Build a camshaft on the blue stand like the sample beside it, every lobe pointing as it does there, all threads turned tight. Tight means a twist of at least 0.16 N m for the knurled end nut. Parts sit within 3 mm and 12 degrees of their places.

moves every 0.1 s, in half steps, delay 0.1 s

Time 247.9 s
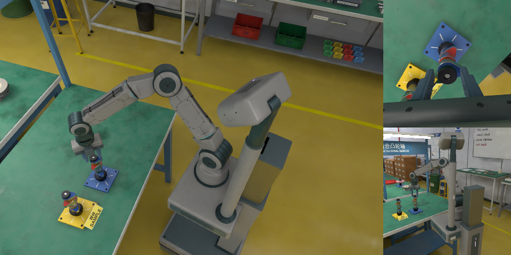C552 R409761405500600500592500539043e486670430

R501500501500500500464
hold
R500500500500508500500
R500500500500540500500
R500500500500576500500
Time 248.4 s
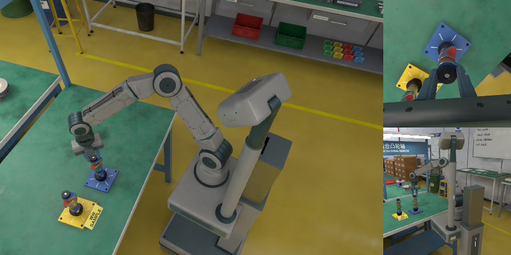C552 R409761405500600500594500535031e486670429

R500500500501598499500
R500500500501606499500
R500500500501608499500
R500500500501610499500
R500500500501610499500
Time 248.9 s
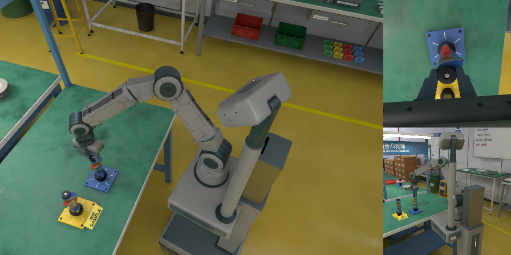C552 R409761405499600500586500450031e487667422

R500500500501610499500
R500500500501608499500
R500500500500608497500
R500500500500610497500
R500500500501610499500
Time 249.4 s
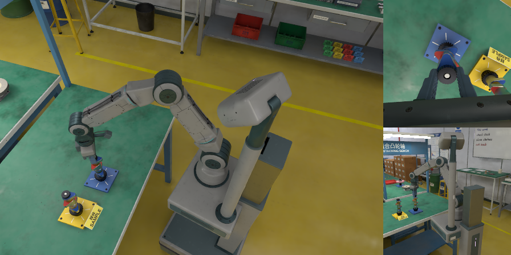C552 R409761405500600500507500400031e488666415

R500500500501610499500
R500500500501610499500
R500500500501608499500
R500500500501608499500
R500500500501610499500
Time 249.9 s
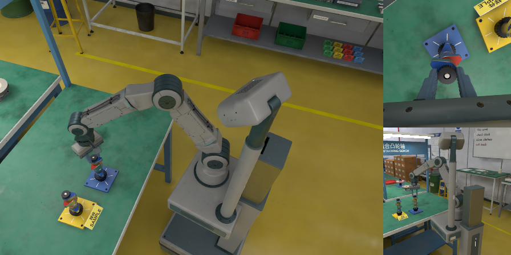C552 R409761405500600499422499438031e488665409

R500500500501610499500
R500500500503610497500e498500484
R500500500503610497500
R500500500501610499500
R500500500501608499500
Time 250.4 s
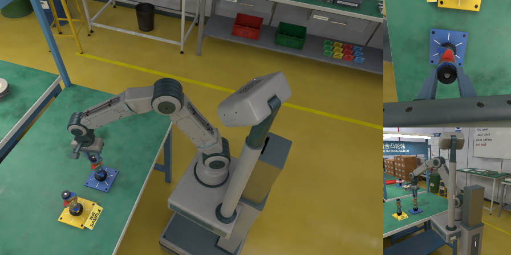C552 R409761405500600500405500530031e488665404

R500500500501608499500
R499500501501608499500
R499500501500606500500
R499500501500596500500
R499500501500560500500
